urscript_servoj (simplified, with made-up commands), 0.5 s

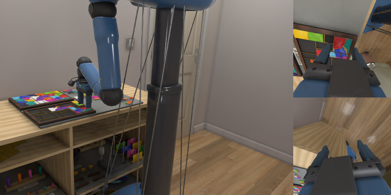R joints 52 30 84 0 -114 0, 403 -624 131, 0 0 -100, -78 -62 0, 94. L joints -8 -21 133 0 -112 -81, 291 184 60, 0 0 -100, -100 0 0, 70. Torso joints 727. Base. Camera -867 860 532, 68 -67 -30, -69 -72 6
right: servoj([0.9036, 0.5314, 1.4644, 0.0040, -1.9940, -0.0028])
right: rq_move(0)
left: servoj([-0.1474, -0.3697, 2.3235, -0.0006, -1.9497, -1.4223])
left: rq_move(66)
set_torso([0.727])
set_base([0.000, 0.000, 0.0000])

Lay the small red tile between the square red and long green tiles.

right: servoj([0.9121, 0.5389, 1.4426, 0.0085, -1.9831, -0.0096])
left: servoj([-0.1715, -0.3707, 2.3287, -0.0064, -1.9539, -1.4003])
set_base([-0.006, -0.025, -0.0796])
